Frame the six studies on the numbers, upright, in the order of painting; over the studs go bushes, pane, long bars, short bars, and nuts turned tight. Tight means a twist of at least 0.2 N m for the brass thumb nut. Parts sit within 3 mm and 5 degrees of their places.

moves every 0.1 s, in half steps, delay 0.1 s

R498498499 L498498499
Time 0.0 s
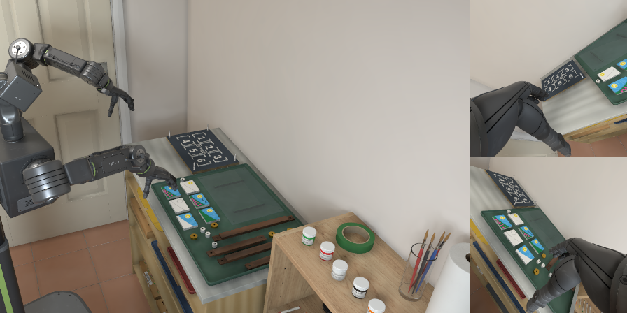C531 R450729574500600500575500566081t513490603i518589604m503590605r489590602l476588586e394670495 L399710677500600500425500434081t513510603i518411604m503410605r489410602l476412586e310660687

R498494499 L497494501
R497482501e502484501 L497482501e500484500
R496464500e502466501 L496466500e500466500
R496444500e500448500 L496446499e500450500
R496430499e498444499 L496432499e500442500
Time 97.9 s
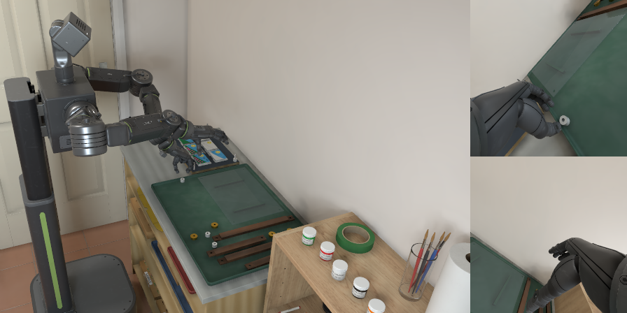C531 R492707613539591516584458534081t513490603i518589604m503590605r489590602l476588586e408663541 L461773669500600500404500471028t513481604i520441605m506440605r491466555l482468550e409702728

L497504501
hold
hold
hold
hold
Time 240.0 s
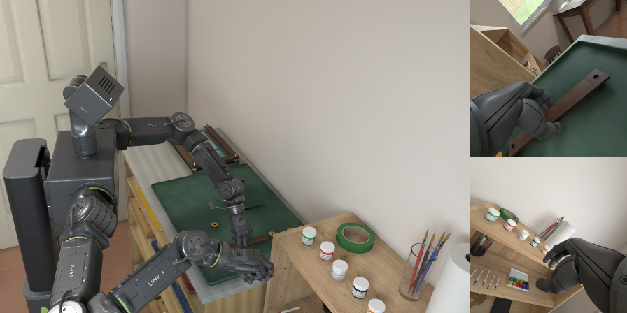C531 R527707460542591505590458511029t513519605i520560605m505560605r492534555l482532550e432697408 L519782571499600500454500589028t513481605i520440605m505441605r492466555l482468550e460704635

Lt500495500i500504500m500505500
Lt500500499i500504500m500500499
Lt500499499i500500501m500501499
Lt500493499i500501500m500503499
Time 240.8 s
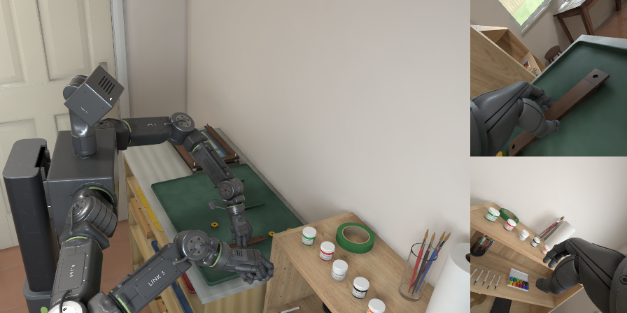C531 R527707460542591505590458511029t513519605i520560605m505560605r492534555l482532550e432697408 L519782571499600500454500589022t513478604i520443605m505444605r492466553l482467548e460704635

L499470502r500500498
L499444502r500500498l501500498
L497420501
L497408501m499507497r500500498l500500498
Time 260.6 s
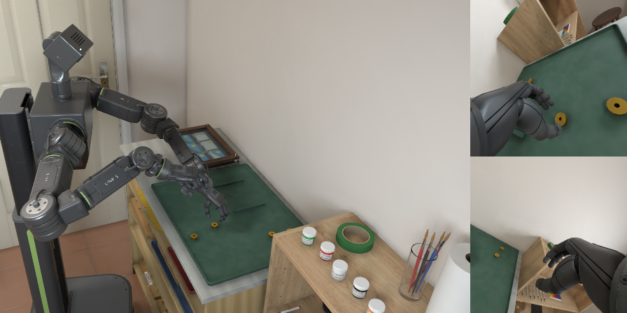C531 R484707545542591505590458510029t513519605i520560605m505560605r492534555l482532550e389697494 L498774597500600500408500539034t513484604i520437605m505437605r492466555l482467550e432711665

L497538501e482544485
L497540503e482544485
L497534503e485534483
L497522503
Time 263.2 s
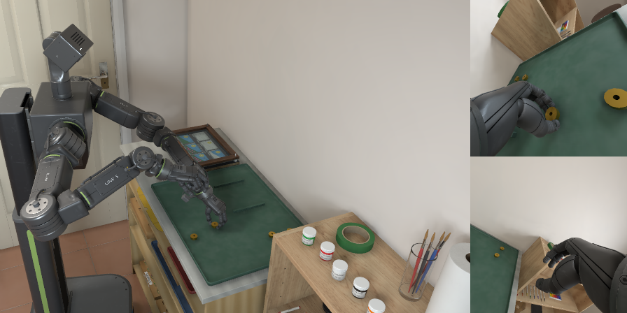C531 R484707545542591505590458510029t513519605i520560605m505560605r492534555l482532550e389697494 L498780597500600500408500539019t512477604i520445605m505446605r492467552l483467547e429718663

L492456572500484500500i499505499r500500498
L487476613500476500500t501490498i499506499r500500498l500499498
L484490648500468500500t501489497i499506498r500499498e495496631
L482496669500464500500m499505498
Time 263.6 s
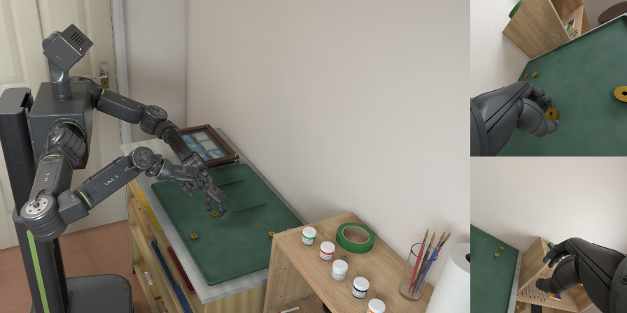C531 R484707545542591505590458510029t513519605i520560605m505560605r492534555l482532550e389697494 L497773608500600500405500531019t513477604i520445606m506446605r492467549l482467544e431715680

L482500682500462500500i499506498l500499499
L481496683500460500500t501489497r500499499
L480488685500460500500e454490630
L480474685499458502500e450478624
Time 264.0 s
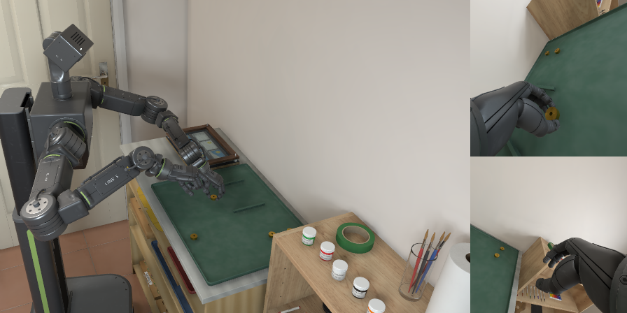C531 R484707546542591505590458511029t513519605i520560605m505560605r492534555l482532550e389697494 L494773636501600500401501511018t513477604i520445605m505446605r492465548l482466543e425715702

L480458687501458503500e446468618
L480452685501460503500r499499499l500499500e437466613
L480456685502460501500e435468602
L480468685500460500500e431472591
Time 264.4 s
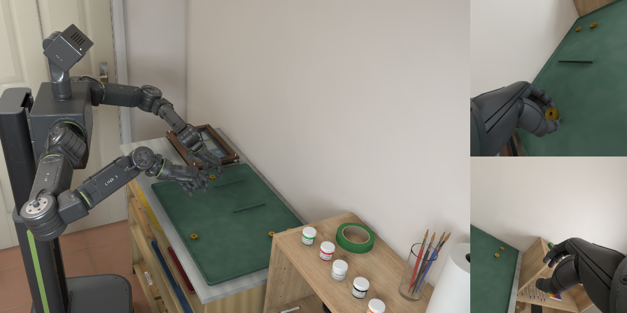C531 R484707545542591505590458511029t513519605i520560605m505560605r492534555l482532550e389697494 L491767664500600500401500489018t513477604i520445605m505446605r492465547l482465543e416710720

L480484685500458500500e431480579
L480492685500460500500e430482570
L480498685502460501500e434484560
L480498685502460501500e437484553
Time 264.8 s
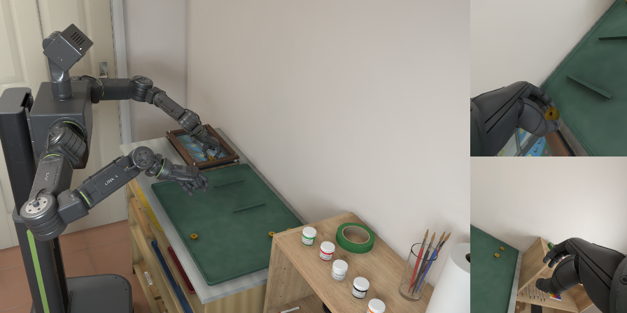C531 R484707545542591505590458510029t513519605i520560605m505560605r492534555l482532550e389697494 L489764693500600499405500468018t513477604i520445605m505446605r491464547l482465543e404707732

L481498683502460501500e442484544
L481498683500460500500
L481498683500460500500
L479498683500460500500
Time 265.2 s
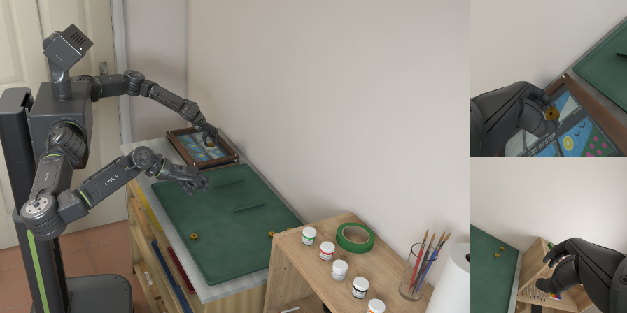C531 R484707546542591505590458511029t513519605i520560605m505560605r492534555l482532550e389697494 L486764722500600500415500448018t513477604i520445605m505446605r491464547l482465543e395705739

L479498683502460501500
L480498681502460501500e484494509
L482498682503458499500e499492502
L481500677503460499500
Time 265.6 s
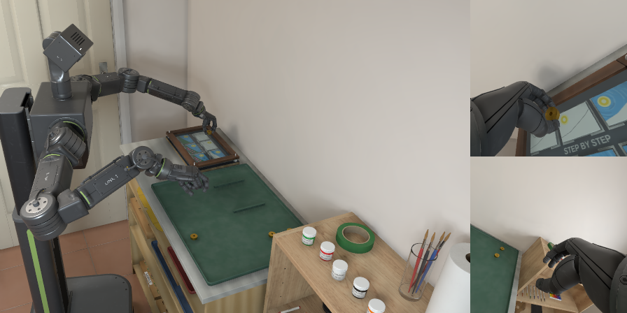C531 R484707546542591505590458511029t513519605i520560605m505560605r492534555l482532550e389697494 L483764751499600499428499431018t513477604i520445605m505446605r491464547l482465543e392704741

L482502669503462499500
L485512640503470499500
L488524598503478499500
L493526557
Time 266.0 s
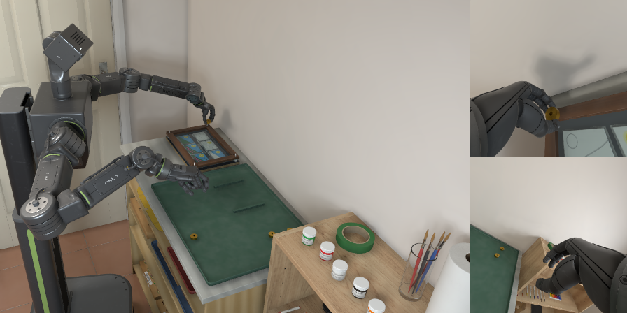C531 R484707546542591505590458511029t513519605i520560605m505560605r492534555l482532550e389697494 L480765777500600499443499418018t513477604i520445605m505446605r491464547l482465543e395705739

L497518525
L499508508500498500500
L497502501500498500500
Li498507498m501504499
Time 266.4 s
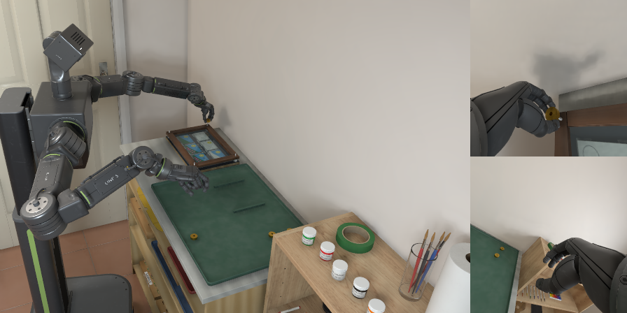C531 R484707546542591505590458510029t513519605i520560605m505560605r492534555l482532550e389697494 L480768782500600500446500416018t513477604i520445605m505446605r491464547l482465543e397706737

hold
L499500497
L497504497
L498508495
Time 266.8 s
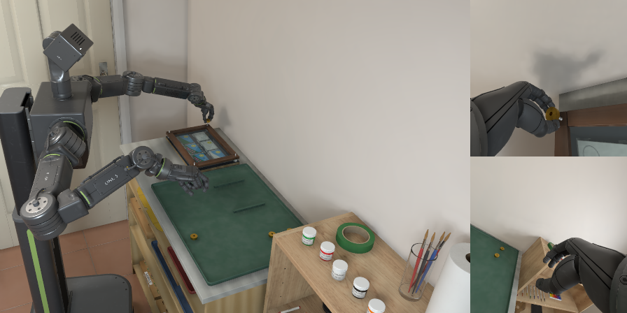C531 R484707546542591505590458510029t513519605i520560605m505560605r492534555l482532550e389697494 L480768782500600500446500416018t513477604i519445605m506446605r491464547l482465543e398706737

L496512494
L497514497
hold
hold
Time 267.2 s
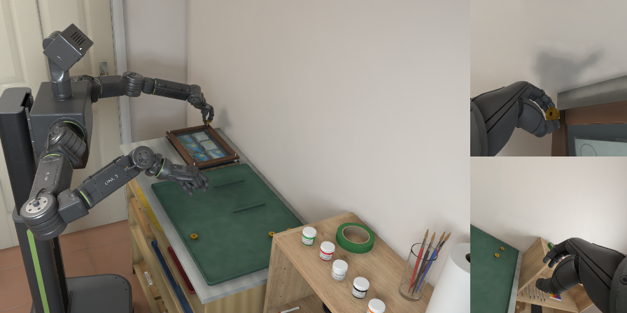C531 R484707546542591505590458511029t513519605i520560605m505560605r492534555l482532550e389697494 L480771781500600500447500415018t513477604i519445605m506446605r491464547l482465543e398707737

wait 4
L499498497
hold
hold
L497502497
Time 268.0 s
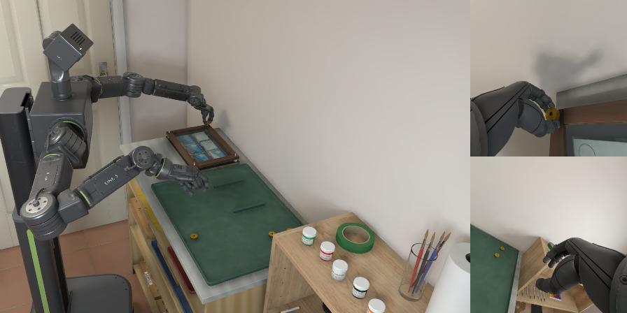C531 R484707546542591505590458510029t513519605i520560605m505560605r492534555l482532550e389697494 L480771781500600500447500416018t513477604i519445605m506446605r491464547l482465543e398707737

L497506497
hold
hold
hold
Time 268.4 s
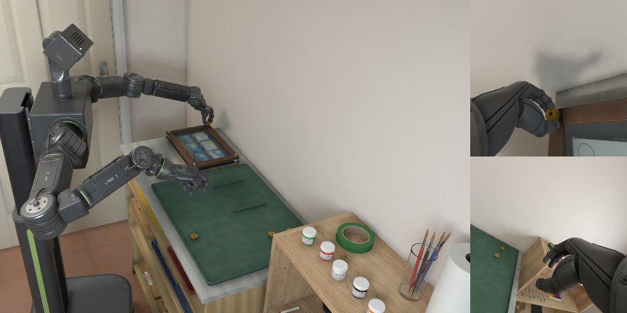C531 R484707546542591505590458511029t513519605i520560605m505560605r492534555l482532550e389697494 L480772781500600500447500415018t512476604i519445605m506446605r491464547l482465543e398708737

hold
L499500497t501495499i500504499m500503499
Lt500501500i500501500m500501500
Li500499500m500499500
Lt500501500i500498500m500498500
Lt500502500i500498500m500497500
Lt500503500i500497500m500497500
Lt500505500i500495500m500493500r500500502l500502502
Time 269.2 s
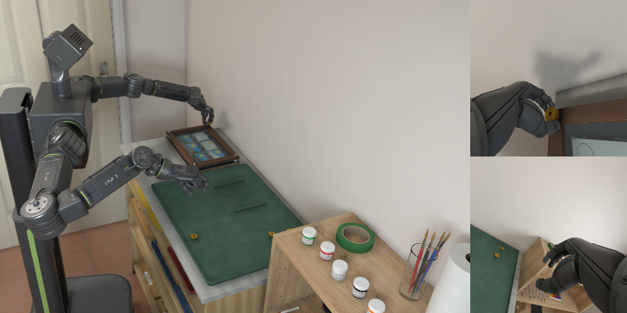C531 R484707546542591505590458510029t513519605i520560605m505560605r492534555l482532550e389697494 L480772781500600500446500416024t512479604i520443605m506443605r491464547l482465543e398708736

Lr500501503l500501502
Lt501503500m500497500r500502506l501502505
Lr500500504l501501503
L496490500r500500503l500500502
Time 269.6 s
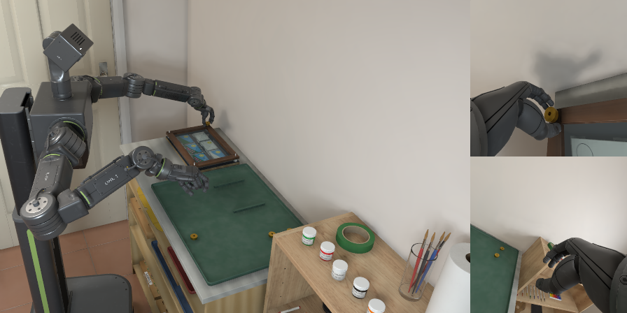C531 R484707546542591505590458510029t513519605i520560605m505560605r492534555l482532550e389697494 L480772781500600500446500416033t512483604i520438605m506437605r491466551l482467546e398708737

L498476499r500500502l500500501
L498462499l500500501
L498452499r500500502l500500501
L496456500l500500501
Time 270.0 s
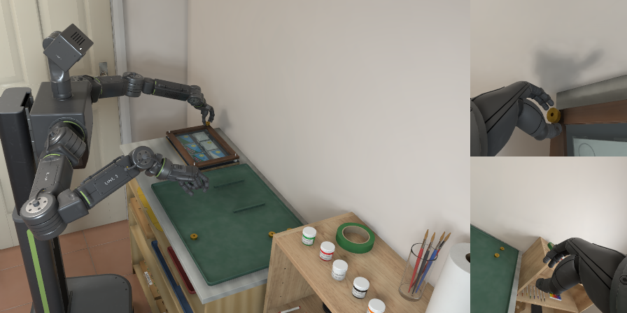C531 R484707546542591505590458510029t513519605i520560605m505560605r492534555l482532550e389697494 L480769781500600500446500416033t513483604i520438605m506437605r491466554l482467548e397706738

Ll501500501
L498486499r500501501
Ll501500501
hold
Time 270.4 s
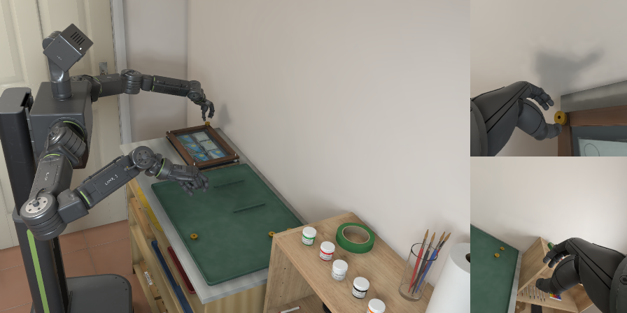C531 R484707546542591505590458510029t513519605i520560605m505560605r492534555l482532550e389697494 L480764781500600500446500416033t513483604i520438605m506437605r491466555l482467549e396705739

hold
B500499501
B503492510
B509480527
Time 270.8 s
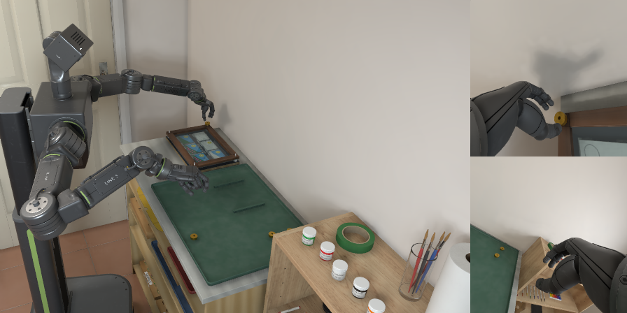C531 R484707546542591505590458511029t513519605i520560605m505560605r492534555l482532550e390697493 L479764781500600500447500415033t513483604i520438605m506437605r491467556l482467550e396705738

B515466546
B520457559
B522453564
B521455560
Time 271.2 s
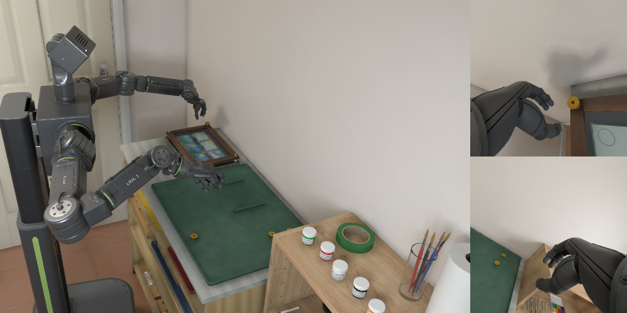C531 R499706551541591509588458521029t513519605i520560605m505560605r492534555l482532550e410697489 L468764784500600500456500410033t513483604i520438605m506437605r491467556l482467550e390705732

B516463549
B510477532
hold
hold
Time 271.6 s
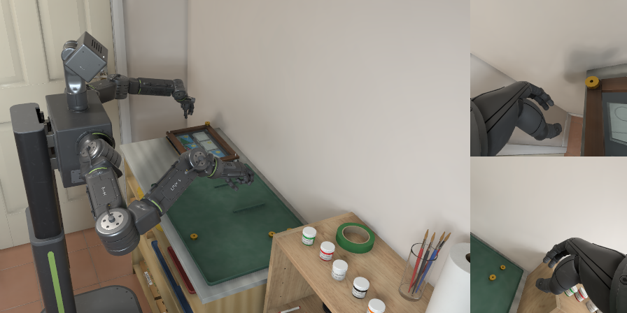C531 R519707559538591516585458533029t513519605i520560605m505560605r492534555l482532550e440697485 L454764785500600500470500405033t513483604i520438605m506437605r491467556l482467550e383705723

hold
hold
hold
hold
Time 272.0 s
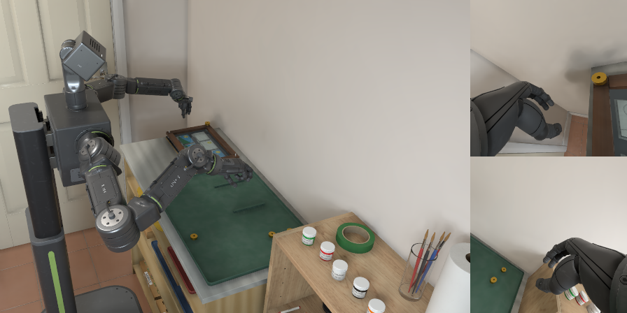C531 R517706560539591515584458533029t513519605i520560605m505560605r492534555l482532550e439697485 L453764786500600500470500405033t513483604i520438605m506437605r491467556l482467550e383705723

hold
hold
hold
hold
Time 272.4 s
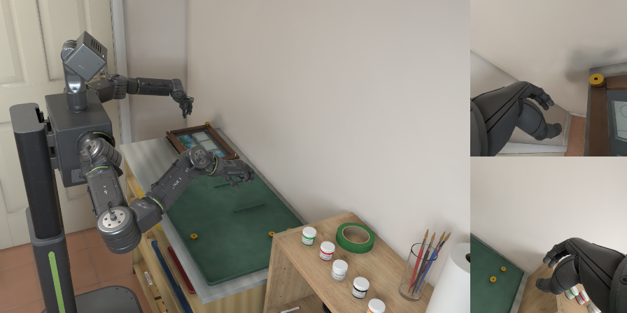C531 R518707559539591515585458533029t513519605i520560605m505560605r492534555l482532550e439697485 L453764786500600500470500405033t513483604i520438605m506437605r491467556l482467550e383705723

hold
hold
L500498489500502500500
L499498474500506500500
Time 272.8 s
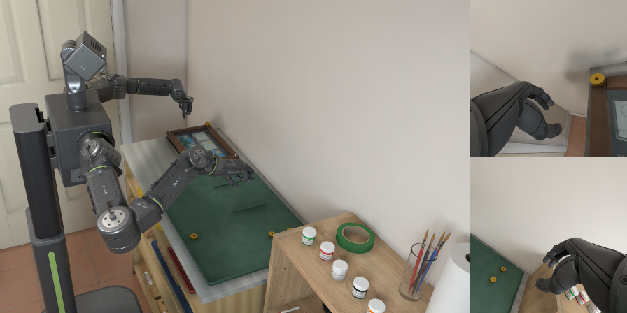C531 R518707559539591515585458533029t513519605i520560605m505560605r492534555l482532550e439697485 L453764786500600500470500405033t513483604i520438605m506437605r491467556l482467550e383705723

L505498438500514500500
L508498400500524500500
L516498363500532500500
L517498339500536500500
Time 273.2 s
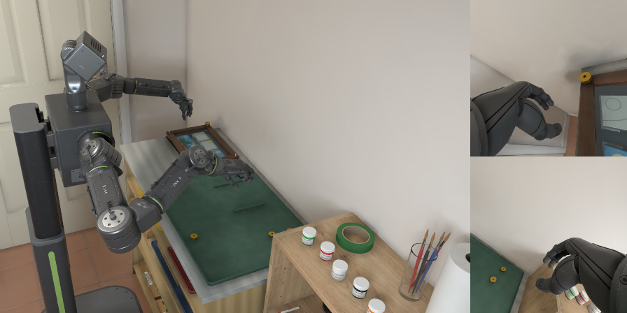C531 R518707559539591515585458533029t513519605i520560605m505560605r492534555l482532550e439697485 L455764776500600500462500407033t513483604i520438605m506437605r491467556l482467550e376704725

L519500327498540499500e461494506
L519500321498540499500
L519500321497542501500
L518500318497542501500
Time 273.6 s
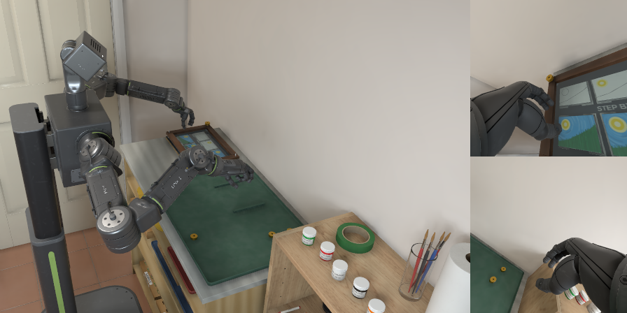C531 R518707559539591515585458533029t513519605i520560605m505560605r492534555l482532550e439697485 L458764749500600501444501417033t513483604i520438605m506437605r491467556l482467550e370704726

L519500321497542501500
L519498321498542499500e526510495
L519498321498542499500e537512493
L520498319498542499500e549516489
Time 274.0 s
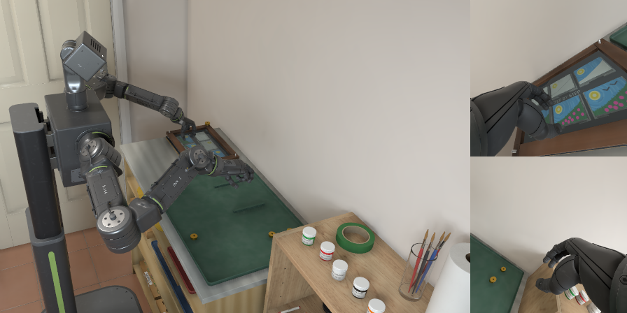C531 R518707559539591515585458533029t513519605i520560605m505560605r492534555l482532550e439697485 L461764725500600501429500430033t513483604i520438605m506437605r491467556l482467550e371705725

L519500321497542501500e562522483
L519500321499542502500e572524479
L519500321499542502500e582526471
L519498321498542499500e586528465
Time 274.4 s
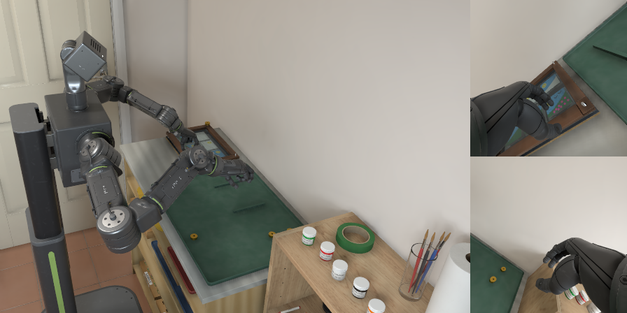C531 R518707559539591515585458533029t513519605i520560605m505560605r492534555l482532550e439697485 L465764697500600500415500447033t513483604i520438605m506437605r491467556l482467550e380708723

L519498321498542499500e596522457
L519498323498542499500e610494452
L519498323498542499500e624464445
L518498325500542500500e629456432
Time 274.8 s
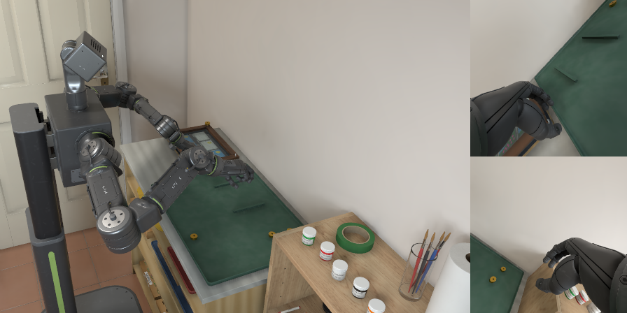C531 R518707559539591515585458533029t513519605i520560605m505560605r492534555l482532550e439697485 L469764665500600500404500471033t513483604i520438605m506437605r491467556l482467550e400710715

L520498326500542500500e625458420
L520498326500542500500e618470406
L518498325498540499500e606482397
L517498327498540499500
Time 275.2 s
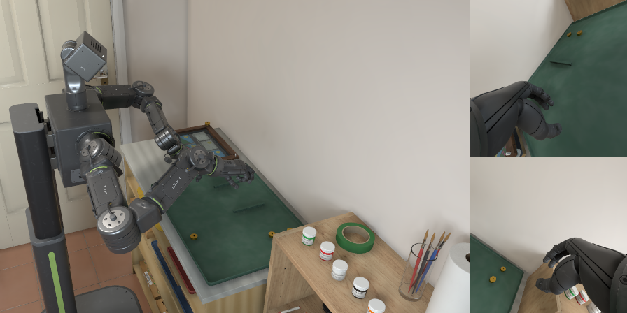C531 R518707559539591515585458533029t513519605i520560605m505560605r492534555l482532550e439697485 L473764638500600501400500493033t513483604i520438605m506437605r491467556l482467550e419704701

L518498325498540499500
L518498325500542500500e571512375
L519498323498542499500e560520371
L518502325498542499500e541548370
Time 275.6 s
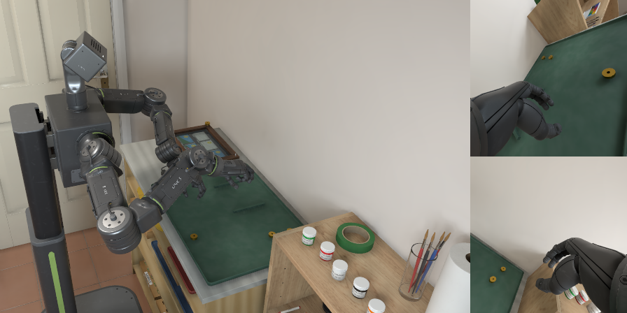C531 R518707559539591515585458533029t513519605i520560605m505560605r492534555l482532550e439697485 L476764610500600501401499515033t513483604i520438605m506437605r491467556l482467550e432705682

L517518339498538499500e518582376
L513536359498532499500e495604385
L508548400498524499500e481602409
L504550439e474584439
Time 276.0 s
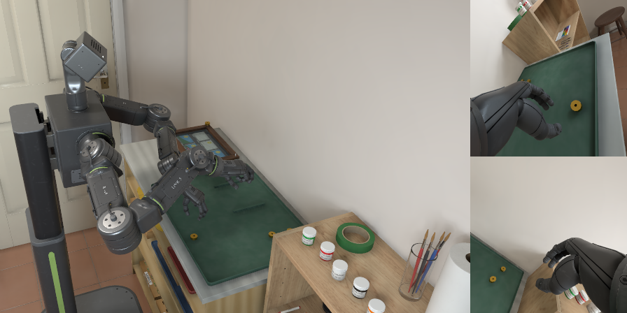C531 R518707559539591515585458533029t513519605i520560605m505560605r492534555l482532550e439697485 L479768585499600501406499535033t513483604i520438605m506437605r491467556l482467550e434718663

L502536473e478556468
hold
hold
L497502501
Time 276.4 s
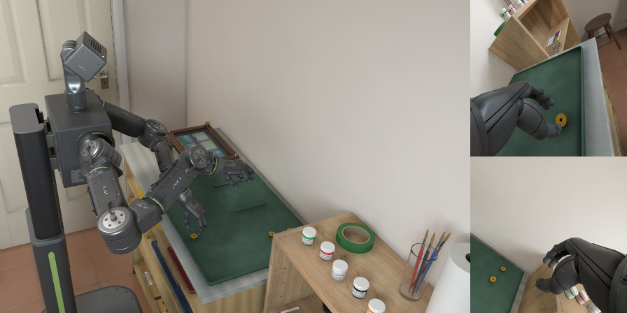C531 R518707559539591515585458533029t513519605i520560605m505560605r492534555l482532550e439697485 L480773579499600500408499539033t513483604i520438605m506437605r491467556l482467550e431725659

hold
hold
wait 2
L498500506
hold
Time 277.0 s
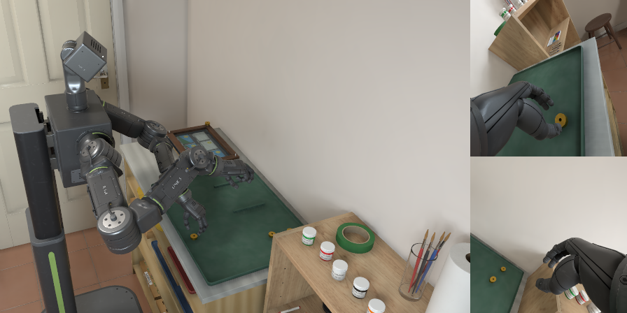C531 R518707559539591515585458533029t513519605i520560605m505560605r492534555l482532550e439697485 L480773579500600500408500539033t513483604i520438605m506437605r491467556l482467550e431725660

hold
L497498501
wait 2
L497506501
L496516500e490520494
L496530500e480536490
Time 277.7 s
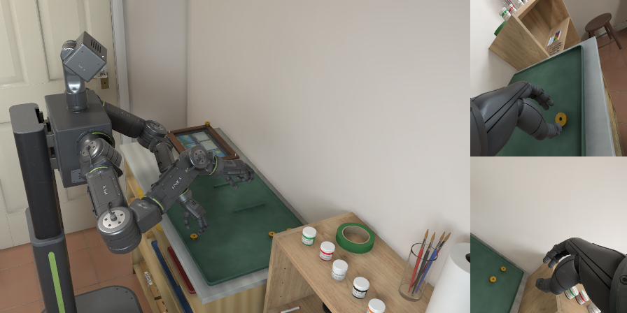C531 R518707559539591515585458533029t513519605i520560605m505560605r492534555l482532550e439697485 L480774580500600500408500539033t513483604i520438605m506437605r491467556l482467550e431726660

L496538500e478538490
L497540501e478536490
L497534501e482528491
L497522501e488520493
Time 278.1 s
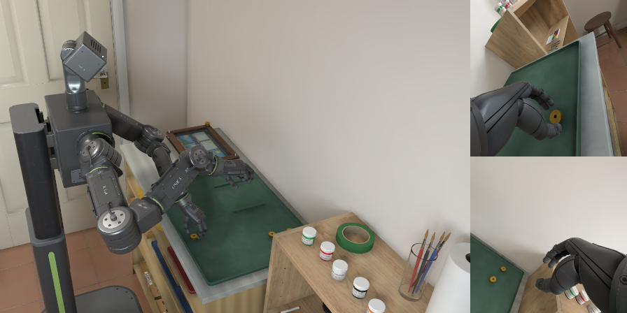C531 R518707559539591515585458533029t513519605i520560605m505560605r492534555l482532550e439697485 L480780580500600500408500539033t513483604i520438605m506437605r491467556l482467550e427732658

hold
hold
hold
Lt500498500i500503500m500503500
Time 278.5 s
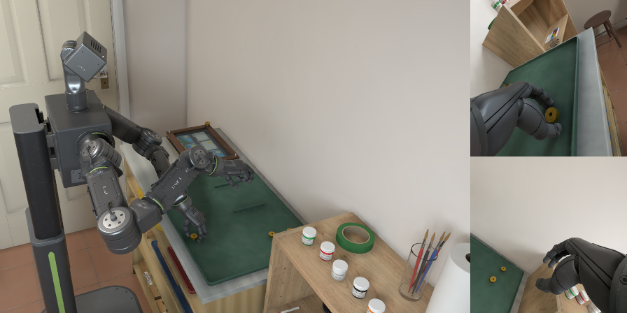C531 R518707559539591515585458533029t513519605i520560605m505560605r492534555l482532550e439697485 L480782580500600500408500539033t513483604i520438605m506438605r491467556l482467550e426733658

Lt500496500i500505500m500505500
Li500505500m500505500
Lt500496500i500505500m500505500
Lt500497500i500505500m500505500
Lt500497500i500506500m500505500
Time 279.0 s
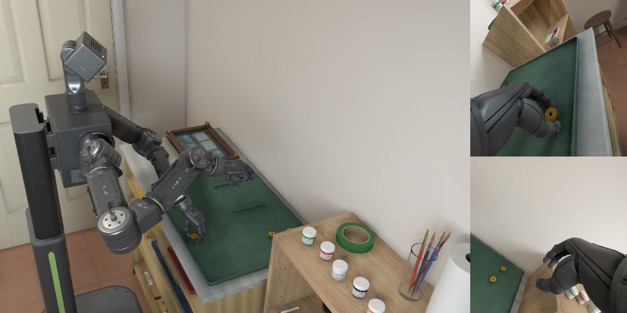C531 R518707559539591515585458533029t513519605i520560605m505560605r492534555l482532550e439697485 L480782580500600500408500539022t513479604i520444606m506444605r491467556l482467550e426733658

Lt500501500i500506500m500503500
Lt500496499i500502499m500501499
Lt501491498i499502498m499503498r500500498l500500499
Lt501486497i499503498m499504498l500500498
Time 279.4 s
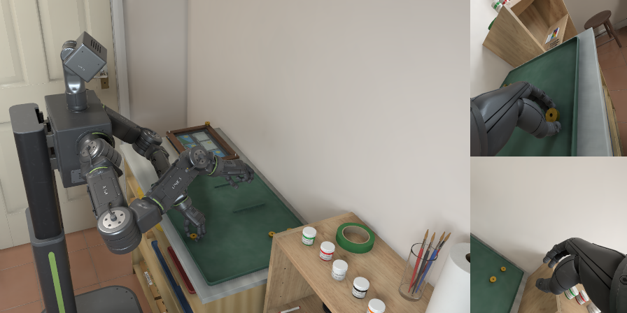C531 R518707559539591515585458533029t513519605i520560605m505560605r492534555l482532550e439697485 L480782580500600500408500539020t513479604i520446605m505446605r491467555l482467550e426733658

L497496501i499505498r500500497
L497490501i499507498m500505498l501500498
L497480501r500500498l501500498
L496460505r500500498
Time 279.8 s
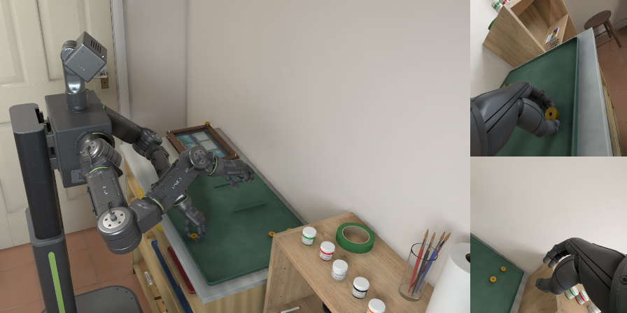C531 R518707559539591515585458533029t513519605i520560605m505560605r492534555l482532550e439697485 L480781580500600500408500539019t513477604i520446605m505446605r492467552l482467547e427733658

L494444517500496500500r500500498l500500498
L486450548500486500500
L477468588500474500500r500500498l500500498e488496570
L468486627500462500500e486480604
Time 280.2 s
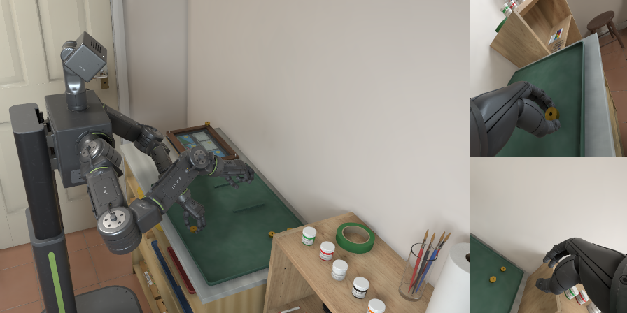C531 R518707559539591515585458533029t513519605i520560605m505560605r492534555l482532550e439697485 L479774585500600500406500533019t513477604i520446605m505446605r492467550l482467545e427732664

L460494654500452500500e488450626
L456498670500448500500r500499498l500499499e491420636
L453500677500444500500e488400632
L455500680502444501500e483388622
